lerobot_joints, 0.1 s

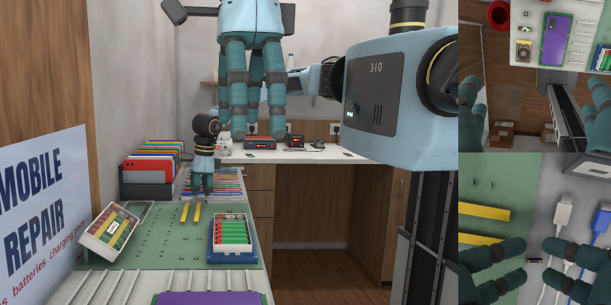R joints 92 73 -117 109 -101 62 -57, 437 -344 17, 10 1 -99, 10 -100 0, 13, tips 19 -15 109, 19 15 109, -19 15 109, -19 -15 109. L joints 119 62 -93 112 -68 106 -37, 402 249 315, 0 0 -100, 0 -100 0, 112, tips 19 66 131, 19 -66 131, -19 -66 131, -19 66 131. Torso joints 782. Base. Camera 467 617 351, -12 -97 -20, -99 12 1
{"right_j1.pos": 92.4, "right_j2.pos": 73.3, "right_j3.pos": -116.6, "right_j4.pos": 109.0, "right_j5.pos": -101.4, "right_j6.pos": 61.9, "right_j7.pos": -56.7, "right_grip.pos": 12, "right_thumb_x.pos": 18.5, "right_thumb_y.pos": -14.8, "right_thumb_z.pos": 109.2, "right_index_x.pos": 18.6, "right_index_y.pos": 14.8, "right_index_z.pos": 109.4, "right_middle_x.pos": -18.6, "right_middle_y.pos": 15.4, "right_middle_z.pos": 109.3, "right_ring_x.pos": -18.6, "right_ring_y.pos": -15.5, "right_ring_z.pos": 109.3, "left_j1.pos": 119.3, "left_j2.pos": 62.1, "left_j3.pos": -92.8, "left_j4.pos": 112.4, "left_j5.pos": -68.1, "left_j6.pos": 105.9, "left_j7.pos": -37.0, "left_grip.pos": 100, "left_thumb_x.pos": 18.6, "left_thumb_y.pos": 66.1, "left_thumb_z.pos": 131.0, "left_index_x.pos": 18.6, "left_index_y.pos": -66.1, "left_index_z.pos": 131.0, "left_middle_x.pos": -18.6, "left_middle_y.pos": -66.1, "left_middle_z.pos": 131.0, "left_ring_x.pos": -18.6, "left_ring_y.pos": 66.1, "left_ring_z.pos": 131.0, "t1.pos": 782.5, "forward.pos": 0.0, "left.pos": 0.0, "turn_left.pos": 0.0}

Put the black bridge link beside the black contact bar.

{"right_j1.pos": 90.2, "right_j2.pos": 71.8, "right_j3.pos": -117.2, "right_j4.pos": 107.2, "right_j5.pos": -102.4, "right_j6.pos": 59.4, "right_j7.pos": -55.0, "right_grip.pos": 12, "right_thumb_x.pos": 18.5, "right_thumb_y.pos": -14.6, "right_thumb_z.pos": 109.2, "right_index_x.pos": 18.6, "right_index_y.pos": 14.8, "right_index_z.pos": 108.9, "right_middle_x.pos": -18.6, "right_middle_y.pos": 15.7, "right_middle_z.pos": 109.2, "right_ring_x.pos": -18.6, "right_ring_y.pos": -15.6, "right_ring_z.pos": 109.2, "left_j1.pos": 119.3, "left_j2.pos": 62.1, "left_j3.pos": -92.8, "left_j4.pos": 112.4, "left_j5.pos": -68.1, "left_j6.pos": 105.8, "left_j7.pos": -37.0, "left_grip.pos": 100, "left_thumb_x.pos": 18.6, "left_thumb_y.pos": 66.1, "left_thumb_z.pos": 131.0, "left_index_x.pos": 18.6, "left_index_y.pos": -66.1, "left_index_z.pos": 131.0, "left_middle_x.pos": -18.6, "left_middle_y.pos": -66.1, "left_middle_z.pos": 131.0, "left_ring_x.pos": -18.6, "left_ring_y.pos": 66.1, "left_ring_z.pos": 131.0, "t1.pos": 782.5, "forward.pos": 0.0, "left.pos": 0.0, "turn_left.pos": 0.0}
